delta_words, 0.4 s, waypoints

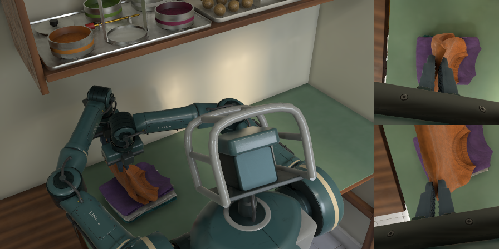R -229 843 940, -16 94 29, 86 -1 50, 8. L -293 843 1045, -8 98 16, 87 -1 50, 7. Base. Camera 1075, -2 59 80, 100 4 0

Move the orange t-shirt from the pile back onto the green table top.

R right 0 tipaway 0 close 1 L right 1 tipaway 0 close 1 B503470500
